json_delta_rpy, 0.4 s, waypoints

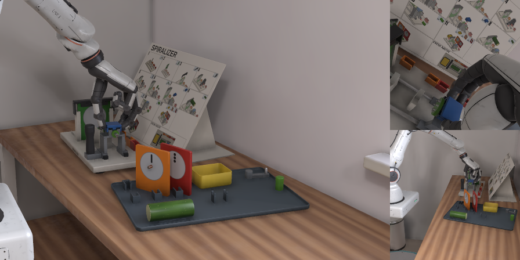R 527 436 942, -10 0 -99, 99 2 -10, 38, tips 21 38 176, 33 96 177, 9 96 178, -15 61 79, -31 59 73. Base. Camera -23 -1246 1450, 42 86 -29, 90 -43 2

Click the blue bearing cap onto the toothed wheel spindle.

{"arm": {"position": {"x": 0.3, "y": 0.1, "z": 3.5}, "rotation": {"roll": 0.0, "pitch": 0.1, "yaw": 0.0}, "grip": 0.16, "thumb": {"thumb_x": 4.0, "thumb_y": 37.6, "thumb_z": -12.6}, "index": {"index_x": -2.1, "index_y": -17.3, "index_z": -4.9}, "middle": {"middle_x": -1.0, "middle_y": -19.0, "middle_z": -7.0}, "ring": {"ring_x": 0.4, "ring_y": -0.1, "ring_z": -0.1}, "little": {"little_x": 1.2, "little_y": -0.6, "little_z": 0.7}}, "base": {"forward": 0.0, "left": -0.1, "turn_left": 0.0}}
